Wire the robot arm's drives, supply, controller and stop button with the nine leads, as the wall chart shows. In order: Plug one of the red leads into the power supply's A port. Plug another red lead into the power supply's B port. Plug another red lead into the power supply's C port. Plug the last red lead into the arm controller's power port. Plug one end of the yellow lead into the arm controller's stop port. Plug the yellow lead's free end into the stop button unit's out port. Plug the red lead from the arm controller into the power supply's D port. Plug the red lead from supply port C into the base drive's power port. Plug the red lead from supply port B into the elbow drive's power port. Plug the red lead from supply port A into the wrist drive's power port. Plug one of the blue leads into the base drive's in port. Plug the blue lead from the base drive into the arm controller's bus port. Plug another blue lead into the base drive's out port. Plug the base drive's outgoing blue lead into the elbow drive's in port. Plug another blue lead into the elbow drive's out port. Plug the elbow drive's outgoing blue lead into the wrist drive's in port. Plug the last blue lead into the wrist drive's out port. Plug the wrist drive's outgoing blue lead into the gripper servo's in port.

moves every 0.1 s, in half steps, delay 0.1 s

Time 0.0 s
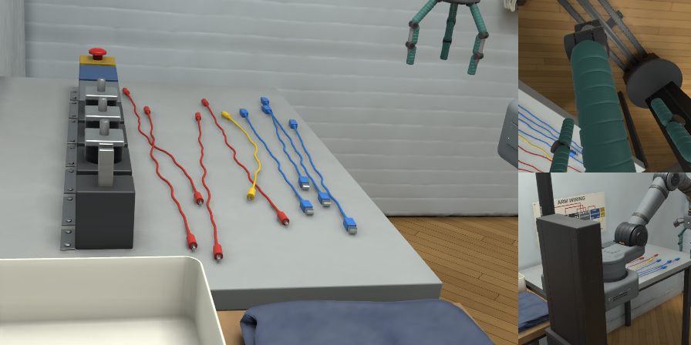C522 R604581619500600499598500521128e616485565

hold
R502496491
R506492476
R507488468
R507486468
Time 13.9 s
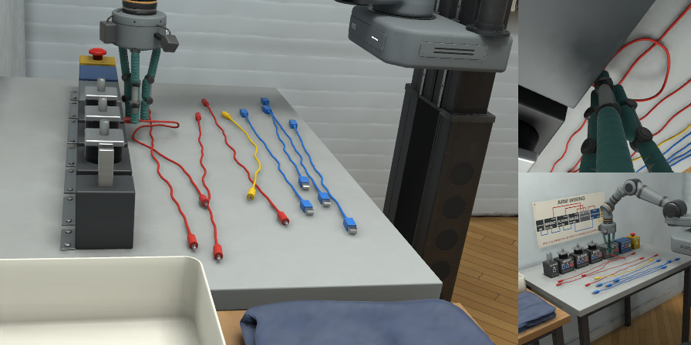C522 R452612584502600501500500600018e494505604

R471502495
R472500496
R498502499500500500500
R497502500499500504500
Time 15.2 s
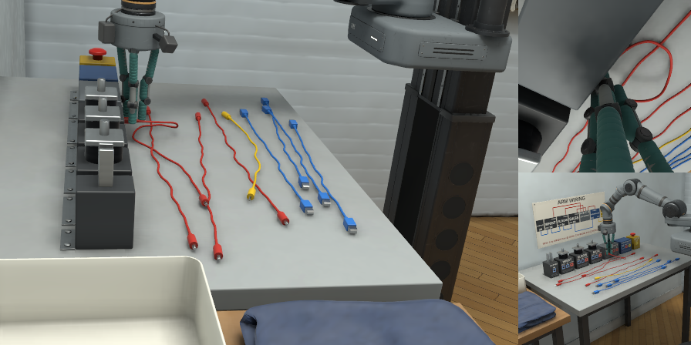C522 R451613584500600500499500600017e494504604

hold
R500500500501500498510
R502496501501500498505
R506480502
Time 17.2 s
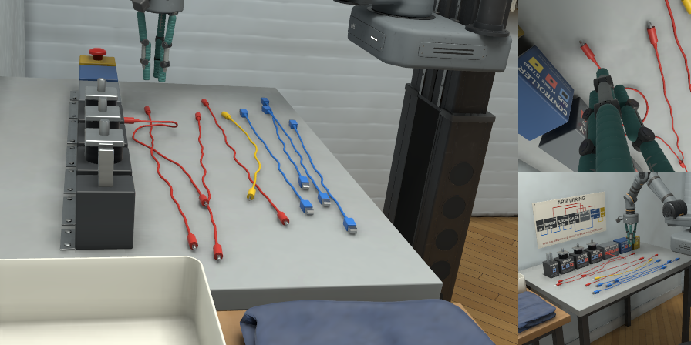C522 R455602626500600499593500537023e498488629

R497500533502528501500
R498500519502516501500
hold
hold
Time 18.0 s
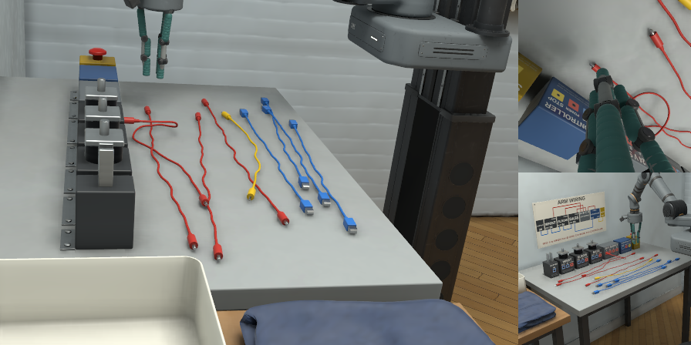C522 R454602634500600500599500516023e497489633

R493564482
R496556489
R498546496
R500536500
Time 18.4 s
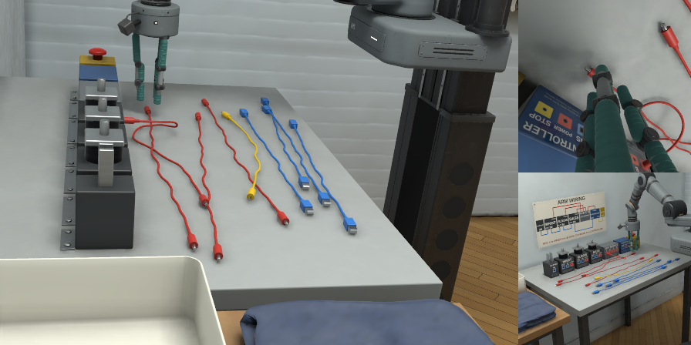C522 R453615630501600500599499515032e492498631

R500526500
R497514500
R497506500500502500500
hold
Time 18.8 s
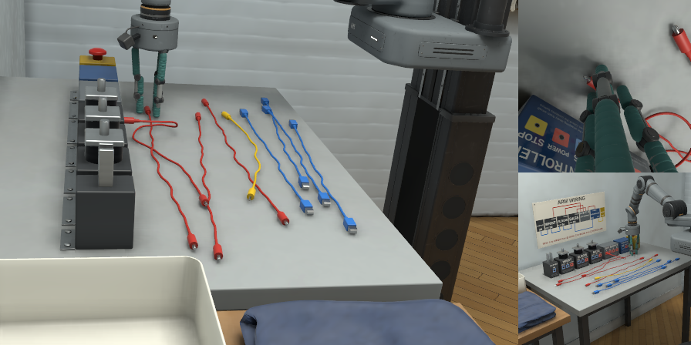C522 R453623630501600500599499515032e489502631

R498500499
hold
hold
R502498501500500500482
hold
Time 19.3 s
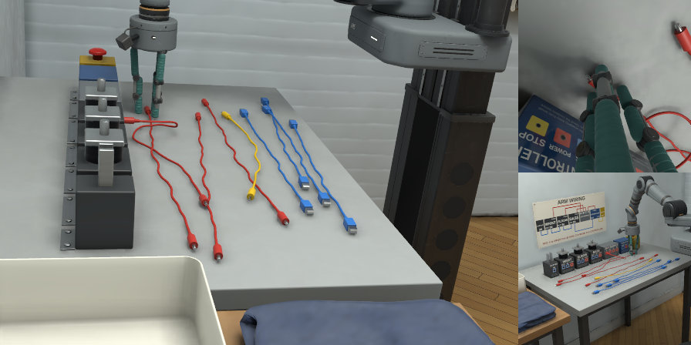C522 R452623630501600500599499515032e489503630

hold
hold
hold
hold
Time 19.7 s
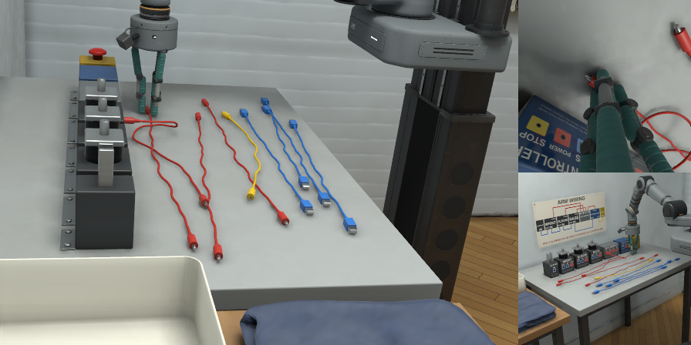C522 R453623630501600500599499515019e489503631

hold
hold
R500482500500498500500
R501466498500494500500
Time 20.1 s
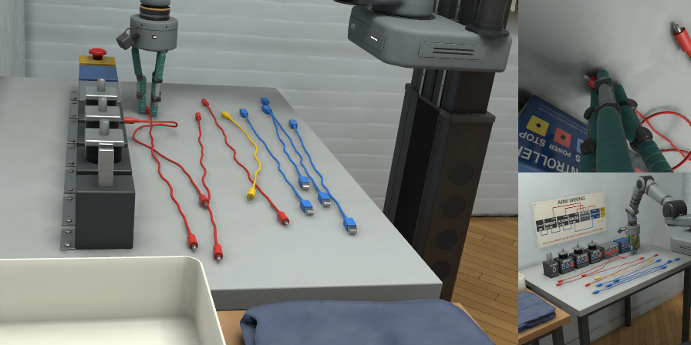C522 R453623630501600500599499515018e489503631

R503462492500484500500
R504464488500474500500
R505462481500464500500
R505456474500454500500
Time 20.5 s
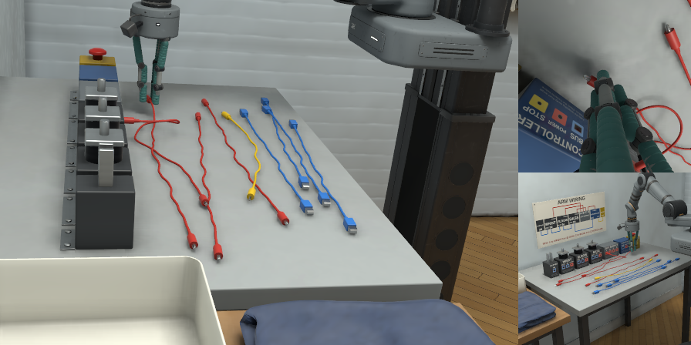C522 R453615628500600500597500526018e492497630

R512454459501444498500
R513458444501438498500
R511470430501434498500
R510484425501434498500
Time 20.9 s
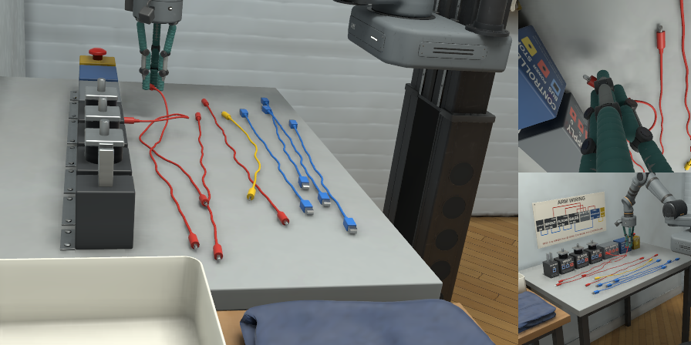C522 R455605619500600500578500563018e497490625

R507494422498432499500
R507502422498434499500
R504512430498440499500
R499520443499448502500
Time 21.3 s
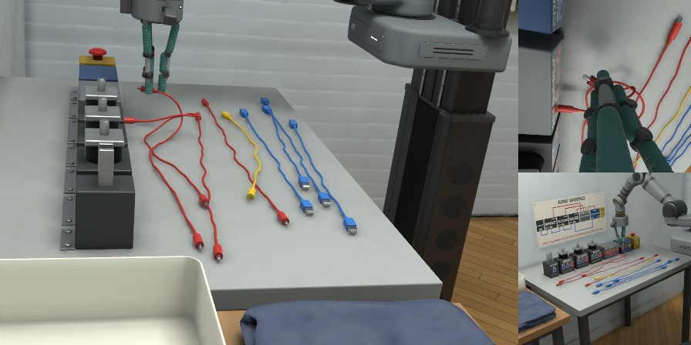C522 R457603604500600501542499591018e499490615

R493526464499458502500
R491530483499468502500
R488534493497478500500
R487532497498488499500
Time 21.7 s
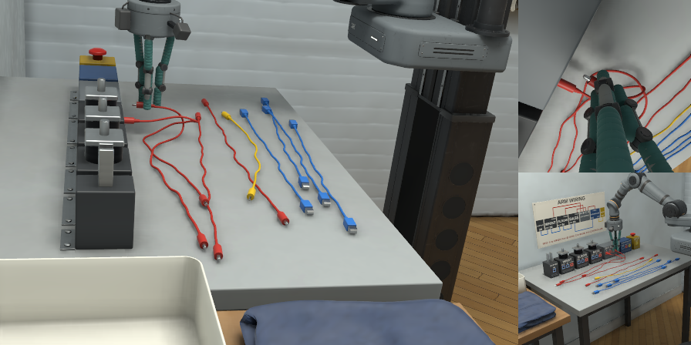C522 R457608594500600501505499600018e497495610

R493520499
hold
hold
R500498500
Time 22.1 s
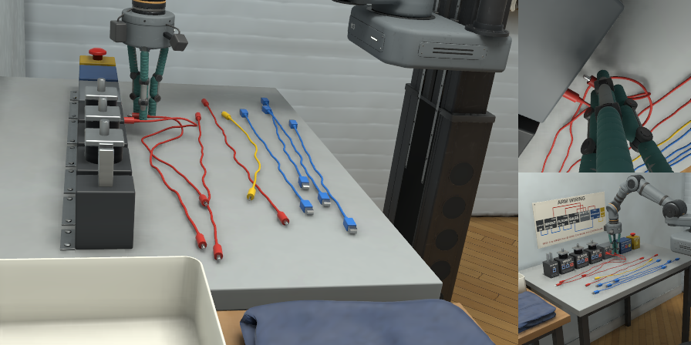C522 R455613593501600500497500600018e495499609

hold
hold
R496500499
R493500499
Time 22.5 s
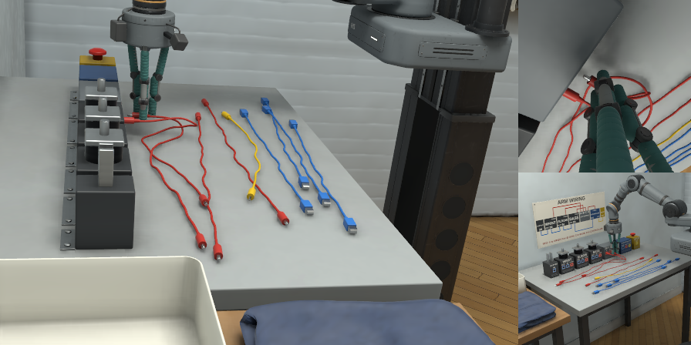C522 R455613593501600500497500600018e495499609

R491500498
R490500497499500502500
R490500497
R490500497
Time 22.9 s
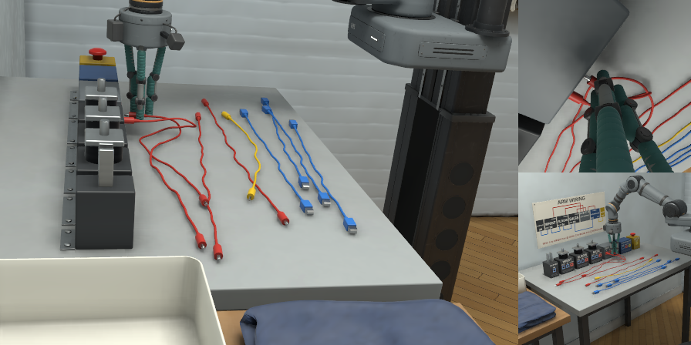C522 R453613593500600500497500600018e494500610

R488500499
R490500497
R490500497
R485500496
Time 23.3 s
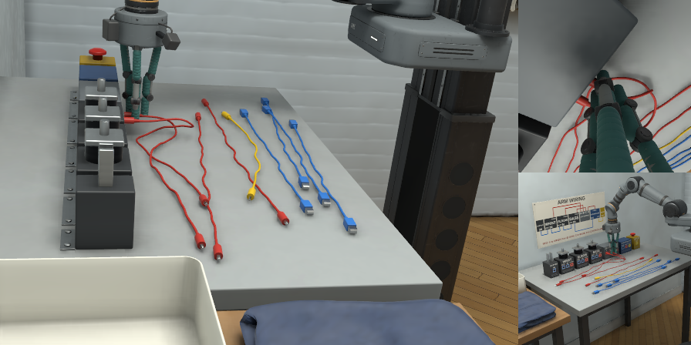C522 R451613592500600500497500600018e493502610

R482500497
R481500495
R478500496
R474500495
